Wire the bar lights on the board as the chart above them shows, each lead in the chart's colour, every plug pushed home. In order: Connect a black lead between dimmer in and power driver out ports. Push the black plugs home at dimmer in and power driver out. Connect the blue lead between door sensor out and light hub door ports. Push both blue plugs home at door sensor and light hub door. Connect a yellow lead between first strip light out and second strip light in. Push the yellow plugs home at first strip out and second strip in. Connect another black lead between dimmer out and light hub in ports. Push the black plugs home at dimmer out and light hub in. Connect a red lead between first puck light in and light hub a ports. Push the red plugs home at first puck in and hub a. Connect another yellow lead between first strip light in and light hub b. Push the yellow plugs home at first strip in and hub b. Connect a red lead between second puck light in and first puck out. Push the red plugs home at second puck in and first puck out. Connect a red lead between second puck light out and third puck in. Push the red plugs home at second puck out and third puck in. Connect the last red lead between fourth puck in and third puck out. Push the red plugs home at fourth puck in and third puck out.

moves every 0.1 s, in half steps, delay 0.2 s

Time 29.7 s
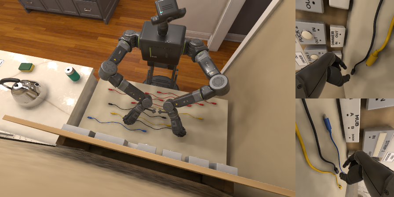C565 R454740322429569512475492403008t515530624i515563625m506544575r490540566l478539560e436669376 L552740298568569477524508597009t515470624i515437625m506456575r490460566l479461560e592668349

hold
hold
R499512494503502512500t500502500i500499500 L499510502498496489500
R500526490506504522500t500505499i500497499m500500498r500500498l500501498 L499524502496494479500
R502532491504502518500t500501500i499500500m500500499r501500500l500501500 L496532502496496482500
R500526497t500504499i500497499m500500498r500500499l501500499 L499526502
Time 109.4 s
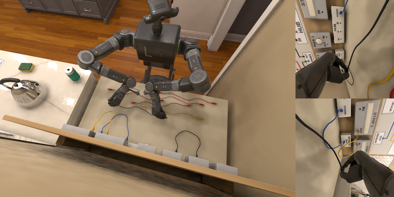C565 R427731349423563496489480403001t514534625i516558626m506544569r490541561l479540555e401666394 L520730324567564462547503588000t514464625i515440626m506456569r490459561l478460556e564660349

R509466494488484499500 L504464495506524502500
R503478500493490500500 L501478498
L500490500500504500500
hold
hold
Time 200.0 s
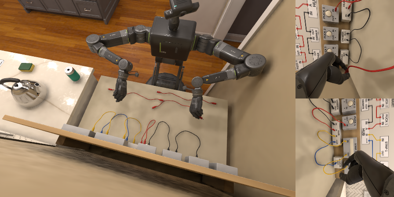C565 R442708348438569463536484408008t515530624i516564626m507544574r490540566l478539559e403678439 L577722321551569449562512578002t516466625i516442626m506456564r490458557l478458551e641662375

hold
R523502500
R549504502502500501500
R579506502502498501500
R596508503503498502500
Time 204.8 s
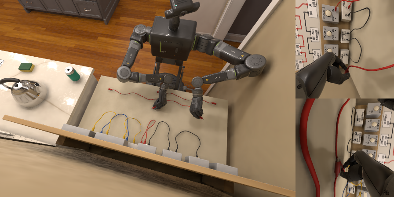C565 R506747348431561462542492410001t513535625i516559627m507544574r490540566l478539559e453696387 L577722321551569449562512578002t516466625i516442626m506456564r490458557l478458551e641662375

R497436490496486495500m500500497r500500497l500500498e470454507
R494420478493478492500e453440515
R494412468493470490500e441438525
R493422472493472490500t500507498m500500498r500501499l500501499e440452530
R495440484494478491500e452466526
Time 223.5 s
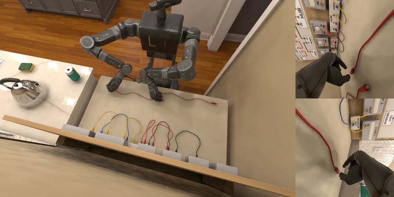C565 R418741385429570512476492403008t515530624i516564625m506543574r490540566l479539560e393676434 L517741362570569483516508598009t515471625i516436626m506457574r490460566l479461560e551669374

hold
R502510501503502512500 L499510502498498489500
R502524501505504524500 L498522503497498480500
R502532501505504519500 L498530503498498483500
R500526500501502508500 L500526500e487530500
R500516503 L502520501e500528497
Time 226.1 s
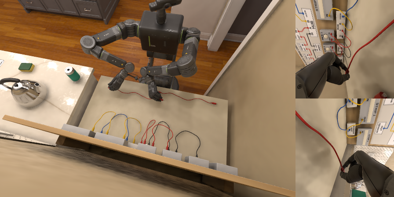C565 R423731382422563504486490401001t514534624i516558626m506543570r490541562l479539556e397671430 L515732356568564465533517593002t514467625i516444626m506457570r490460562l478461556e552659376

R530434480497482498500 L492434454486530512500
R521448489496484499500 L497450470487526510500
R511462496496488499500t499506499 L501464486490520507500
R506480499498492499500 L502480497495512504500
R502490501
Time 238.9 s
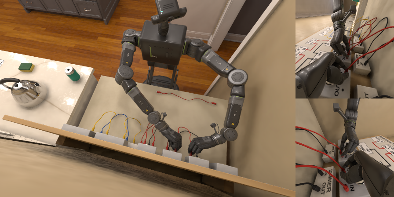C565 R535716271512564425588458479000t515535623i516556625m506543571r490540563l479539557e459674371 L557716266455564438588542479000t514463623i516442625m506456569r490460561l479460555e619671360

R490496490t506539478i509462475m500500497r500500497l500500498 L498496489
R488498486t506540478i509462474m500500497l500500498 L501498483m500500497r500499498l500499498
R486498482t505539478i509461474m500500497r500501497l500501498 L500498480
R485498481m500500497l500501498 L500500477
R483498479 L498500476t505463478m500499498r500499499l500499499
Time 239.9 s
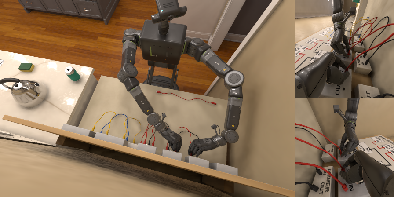C565 R535715270513565425589458480000t517536623i516556625m507544563r490541557l478541551e464672371 L557715264454565439588542478000t517461623i516440625m507455563r490458556l478458551e615673357

R500498507t501525489i505474487r500501500 L497498508t502476489i505528487r500499500
Rt501504499i501495499r500499500 L497496508t501496499i501505499r500499500
Rt501499500i500501500 Lt501500500i501499500r500501500
R496496505t501499500i500501500r500499500 Lt501500499i501498500r500501500
Rt501499499i500501499 Lt501500499i500498500
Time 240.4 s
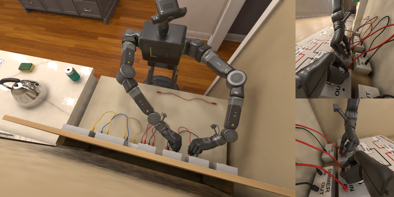C565 R535715270512565425588458479001t516534624i516557625m507545562r490542556l478541551e461673371 L557715265455564438588542479001t517463623i516440626m507455562r490457556l478458551e617672358

Rt501498499i500502499 Lt500501499i499498500
Rt500497500i499503500 Lt500502500i499497500
Ri499503500 Li500498500
Rm500500502r500500502l500499501 Li500499500
Rt499499501m500500504r500499504 Li500501500
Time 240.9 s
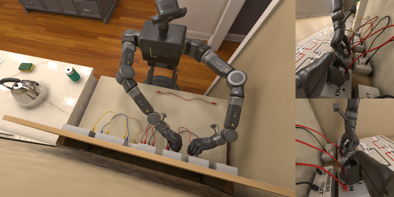C565 R534715270512564424588458479007t517531623i516561625m507545562r490541556l478541551e461673371 L557715265455564438588542479005t517466623i516436626m507455562r490458556l478458551e618672359

Rm500499504l501498505
Rt499500501i500501501m500499507r500499506l501499504 Lt500502501m500501504r500501502l500501501
Rt499500500m500500505 L498498503t499503501r500501506l501502505
Rt499500500m500500503r500500504l500500502 Lt498503501i499500500m500501508r500501505l500501503
Rm499500502 Lm500500505l501501505
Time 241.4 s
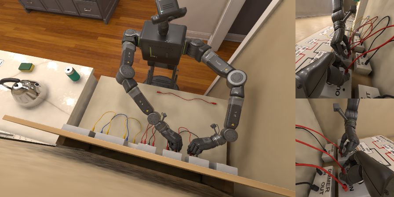C565 R535715270512564425588458479009t516530624i515564626m507543569r491540562l479539556e461673371 L557715265455564438588542479006t517467623i516437626m507456564r490459557l478459552e618672359

Rm499500502r500500502l500500502 Lr500500502l501501504
R499498504m500500502 Lm500500502
Rm500500502l500500502 Lm500500502r500500502l500500502
Rm500500502 Lm500500502r500500502l500500501
Lm499500502l500500501
Lm499500502r500500502
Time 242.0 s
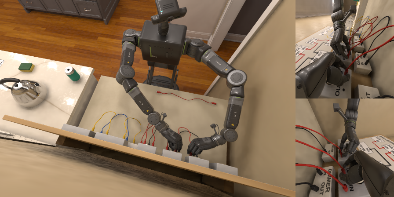C565 R535715270512564424588458479009t515530624i516564626m506543574r491540566l478539559e461673371 L557715265455564438588542479008t515470624i515436626m507456572r491460564l479461559e618672359

R498496506
R494490511502504501500 L496490509500496500500m500500501
R487484518503508502500 L488482519501492498500
R471474531505514504500 L473472535501486496500
R456468544505518506500e430496510 L458466551502480494500e538468536
R436464557507520508500e419488514 L440462570503478492500e535462539
R423466562508522509500 L428464578503476492500
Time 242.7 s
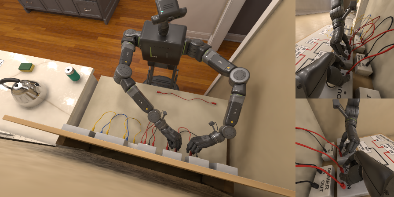C565 R532713273507566425588460473009t515530624i516564626m506543574r491540566l478539559e455672371 L555713268459565436590541485011t515472625i515436626m506457574r491460566l479461559e622668362

R414468563510524510500 L424466580500474493500
R413474562510524510500 L423472582500474493500
R413478562510524510500 L424478583503474492500
R413480565510524510500e442458536 L425480586503474492500e459426501
R418482565512526511500e452454536 L429478587503472492500e455446493
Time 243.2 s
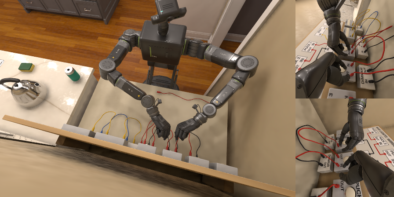C565 R513705288488571430583469454009t515530624i516564626m506543574r491540566l478539559e434666377 L538705286477568431593536505009t515470624i515436626m506457574r491460566l479461559e626655370

R426482567512530511500e466454532 L435480586504468491500e454464485
R449486557512528511500 L455484572503470490500e459480481
R474488541510522510500 L477490550502476491500e469490484
R491492521508514506500 L493492525501486496500e486496492
R498498509503506502500
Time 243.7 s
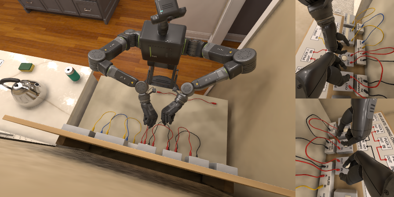C565 R493701304467574441573480434009t515530624i516564626m506543574r491540566l478539559e423656386 L523701306500571430591529529008t515470624i515436626m506457574r491460566l479461559e615643368

hold
R499498502
hold
hold
hold
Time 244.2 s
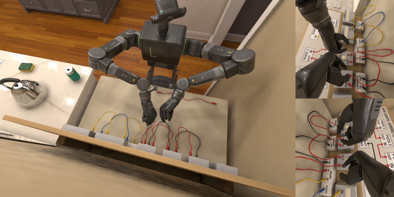C565 R492700306462575446569484430009t515530624i516564626m506543574r491540566l478539559e424654386 L522700309506572431590527535008t515470624i515436626m506457574r491460566l479461559e613642367

R500498500
hold
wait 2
R500498503 B498501502
B489503509
B475506519
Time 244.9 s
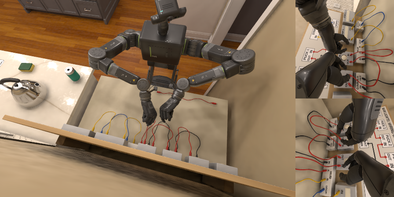C565 R492700306462575446569484430009t515530624i516564626m506543574r491540566l478539559e424654386 L522700309505572431590527535008t515470624i515436626m506457574r491460566l479461559e613642367

B461509530
B450512539
B444513544
B440514546
B443513544
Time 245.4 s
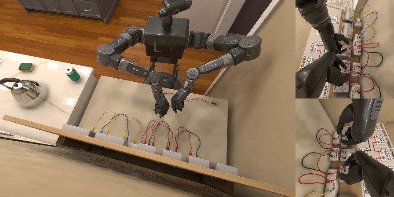C565 R515700321467575442576484437009t515530624i516564626m506543574r491540566l478539559e437653392 L544700327512572431586527544008t515470624i515436626m506457574r491460566l479461559e627642389

B449512540
B459509532
B472507522
B487503511
hold
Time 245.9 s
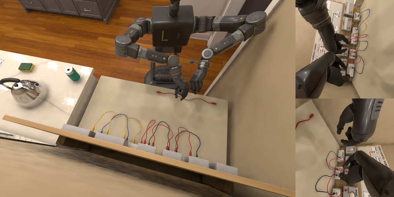C565 R545700347476574438584484448009t515530624i516564626m506543574r491540566l478539559e458654406 L573700357522572434579527555008t515470624i515436626m506457574r491460566l479461559e646642431

hold
hold
hold
hold
hold
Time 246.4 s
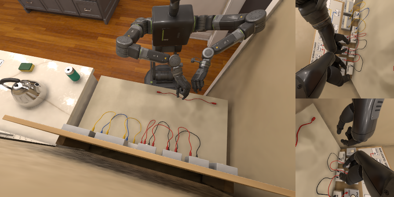C565 R546701347477575438585484449009t515530624i516564626m506543574r491540566l478539559e461654408 L575701357523572434578527556008t515470624i515436626m506457574r491460566l479461559e648642437

hold
hold
R494500505504504505500 L499500502500498500500
R492500511508510513500 L499500504499494502500e502516491
R485502519511518518500 L502504504499488502500e501520486
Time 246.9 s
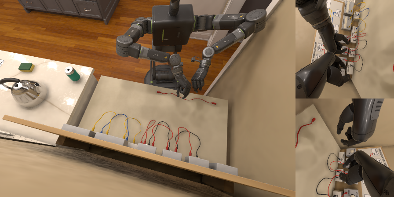C565 R546700348476575438585485449009t515530624i516564626m506543574r491540566l478539559e461654408 L575700358523572434578527556008t515470624i515436626m506457574r491460566l479461559e648642437

R479506524514524521500 L507508500499484502500
R473510529514528521500 L514512495498482499500
R469512531515530519500 L518512493498482499500
R466516535513534515500 L527516491500480497500
R463518535510536513500 L534518488501480498500e506526489
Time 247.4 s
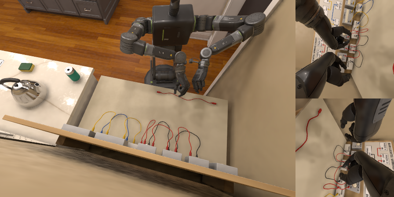C565 R541702353454575452575504434009t515530624i516564626m506543574r491540566l478539559e468649408 L577702358530571437571528565008t515470624i515436626m506457574r491460566l479461559e648645434

R461520538509536512500 L542522484502480497500e513538490
R460522540507538508500 L547526481502478497500
R460528540504538505500 L552530482502478494500
R458532539500540503500e512504497 L555534481503478492500
R459536534496540502500e514506495 L553536483505478494500e506532492
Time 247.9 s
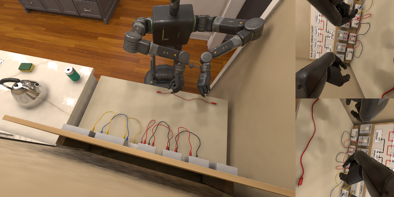C565 R531708363436573476550516415009t515530624i516564626m506543574r491540566l478539559e473647408 L588709354542572444558526577008t515470624i515436626m506457574r491460566l479461559e649651432

R462538534494540501500 L553538483505478494500e507536490
R467544533492538501500 L552544487505480494500
R470548530489538502500 L550546490506480492500
R472552527486536502500 L544550496508480493500
R473556522486536502500 L540554500508480493500e500542487
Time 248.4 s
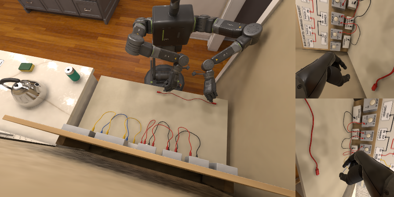C565 R522718372431572496518512402009t515530624i516564626m506543574r491540566l478539559e476650407 L603719350555571456545519587008t515470624i515436626m506457574r491460566l479461559e651658429

R479560517485536503500 L532558507508480493500
R485562513484534505500 L530560510506480492500
R490560510485530506500 L520554513505484494500
R492552507488524503500e532544491 L512546514505486496500
R495538504490518503500e524530495 L505532514504490498500
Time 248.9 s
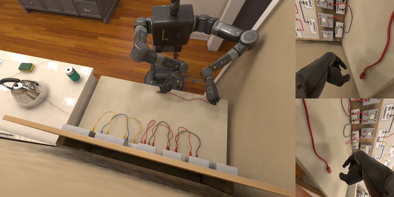C565 R517733377429570508488498401009t515530624i516564626m506543574r491540566l478539559e483660403 L613734351566570472530511595008t515470624i515436626m506457574r491460566l479461559e650667426

R498526503493512502500e520522497 L503524512502494497500
R498514503 L500512507
L499504504501498498500
R497498500500500500500
hold
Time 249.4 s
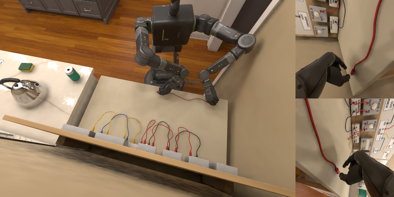C565 R516741378429569512476492403009t515530624i516564626m506543574r491540566l478539559e489668402 L614741354569569477524508597008t515470624i515436626m506457574r491460566l479461559e648671423

hold
hold
R498510503502502511500e514524498 L496510502496498489500
R498524503504504521500e530544497 L495522504495496481500e474526475
R499532504504502518500e527546498 L494530505495498484500e479536479
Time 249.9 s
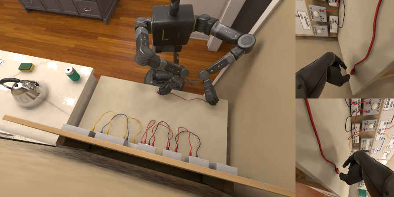C565 R516741377429569512476492403009t515530624i516564626m506543574r491540566l478539559e489668402 L614741354569569478523508597008t515470624i515436626m506457574r491460566l479461559e647671423

R499526502e511532498 L498524503e493532492
R498518503 L498516503e495522496
R498510503 L498508503e498512499
R498506503 L499504502
Rt503499501 Lt502501501
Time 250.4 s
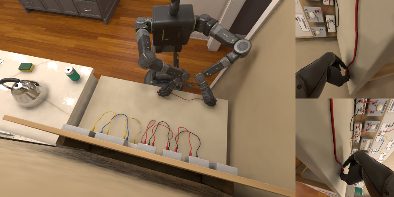C565 R516747378422561515475492403008t513531624i516564626m506543574r491540566l478539559e493676401 L614747354575562477522508597008t513469624i515436626m506457574r491460566l479461559e644677419

Rt504498501i500500499 Lt503502501
Rt504501501i500495500 L499502502t503499501i500504500
Rt503504501i500494500 Lt503495500i501506500
Li501506500
Rt503506500i501492499 Lt503494500i501507500
Rt503507499i501491499 Lt503495500i501507499
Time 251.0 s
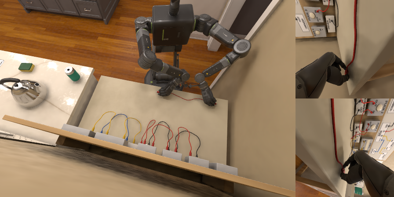C565 R516747378422561515475492403005t512532625i515561626m506544574r491540566l478539559e493677401 L614747354575561477523508597005t512468624i516440626m506457574r491460566l479461559e644678419

Rt503508499i501491499 Lt503497499i501505498
R498504503501500498500t503504499i501493498 Lt503495498i501506497m500500498r500500498l500500498
R498500503t503506498i501492497m500500498r500501498l501500499 L500498503m500500497r500500497
R498494503501498498500m500500497r500500497l501500497 L499492502503500500500t503493499i501508499m500500497l500500497
R500482503502494497500m500500497 L498480503504502498500i501507499m500500497r499500497
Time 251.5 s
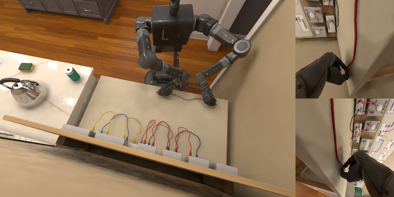C565 R516747378422561514475491403001t512535625i515559627m506544574r491540566l478539559e493677401 L614747354575561477523509597002t512466624i516442626m506456573r491460565l479461558e644678419

R502468501502492497500m500500497r499500497 L495464504504506498500
R506448499501488496500 L492446504504510498500
R510434497501482496500t501507498i501494498m500500498l500501499e488444506 L487432500505512496500t500493498m500500498r500499499l500499499
R520412490502474494500e493410515 L480414497509516494500
R525398484505468494500e493394522 L472398494513520492500
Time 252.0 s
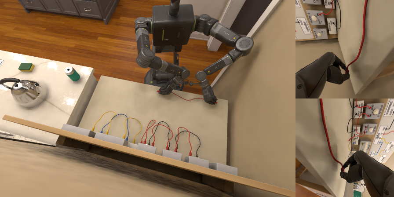C565 R517740377423563510482493402001t514534625i516558626m506544570r490540562l479539556e491672401 L613740354575561475527505596002t514466625i516443626m506456570r490460561l478461556e646674421

R529396482505462494500e482404527 L469396494516524492500
R525406484503462492500t500506498m500500499r500501499e469426524 L474406495516524492500
R516426489503468492500 L480426497515522494500
R506446495502476494500 L488446499511516496500
R503474500502486497500 L494472501505510496500
